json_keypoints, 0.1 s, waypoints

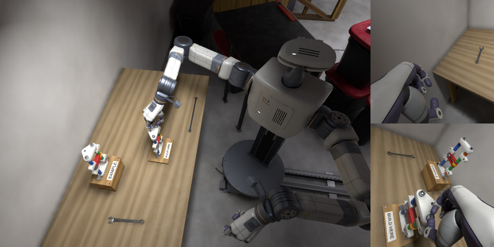R 498 -394 199, 3 5 -100, 99 -17 2, 2, tips 18 34 106, 19 57 109, 7 44 68, -10 41 61, -22 40 55. L 632 138 278, 2 -36 -93, -100 4 -4, 14, tips 17 -26 107, 17 -68 108, 6 -43 74, -10 -40 66, -22 -39 60. Base. Camera 840 169 1157, -39 -40 -83, -68 73 -4
{"right": {"points": [494.5, -399.2, 318.4, 487.0, -391.9, 198.4, 508.6, -395.5, 198.8], "thumb": [17.7, 33.5, 106.4], "index": [18.7, 57.3, 108.6], "middle": [6.7, 43.7, 67.9], "ring": [-10.2, 40.5, 60.7], "little": [-21.8, 40.4, 55.0]}, "left": {"points": [629.6, 182.0, 389.8, 615.1, 138.9, 277.4, 649.1, 137.6, 278.7], "thumb": [17.4, -26.5, 106.7], "index": [17.2, -67.6, 107.8], "middle": [6.4, -43.4, 74.0], "ring": [-10.1, -39.9, 66.2], "little": [-21.7, -38.8, 59.7]}, "base": [0.0, 0.0, 0.000]}

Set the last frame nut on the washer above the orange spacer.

{"right": {"points": [494.8, -399.3, 318.2, 485.2, -391.6, 198.2, 510.9, -395.9, 198.7], "thumb": [16.8, 31.5, 106.3], "index": [20.7, 61.9, 108.6], "middle": [6.7, 43.7, 70.9], "ring": [-10.2, 40.6, 62.8], "little": [-21.7, 40.4, 57.0]}, "left": {"points": [629.7, 181.8, 388.9, 614.8, 138.8, 276.5, 649.5, 137.4, 277.8], "thumb": [17.2, -26.0, 106.5], "index": [17.1, -67.7, 107.5], "middle": [6.4, -43.5, 74.2], "ring": [-10.2, -39.8, 66.2], "little": [-21.4, -38.8, 59.7]}}
